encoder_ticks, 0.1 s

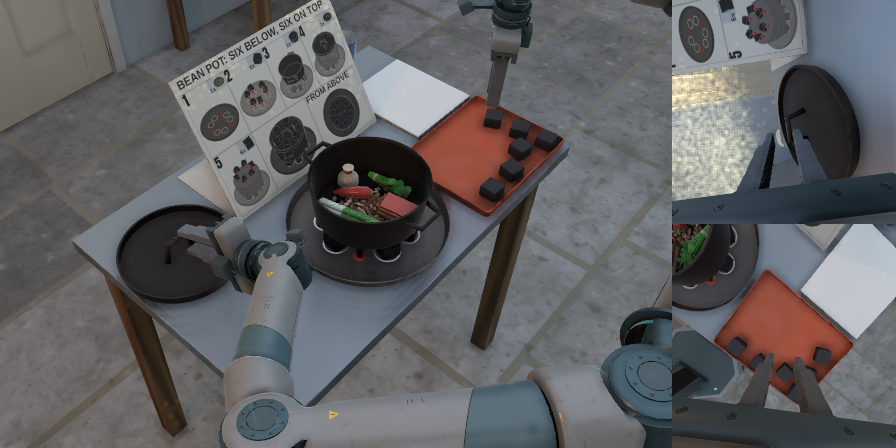R joints 104 49 -92 100 -79 97 -159, 604 -299 163, 0 0 -100, 51 -86 0, 33. L joints 85 51 -101 103 13 -53 -1, 823 316 78, 91 3 -41, -41 -1 -91, 30. Torso joints 566. Base. Camera 72 769 1040, 45 -50 -74, -75 -67 0
3237,2606,1002,3188,1146,3148,239,33,3017,2628,899,3224,2200,1447,2040,30,566,0,0,2048

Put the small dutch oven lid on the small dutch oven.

3236,2606,1002,3187,1146,3148,238,33,2994,2601,902,3162,2185,1482,2046,30,566,0,0,2048
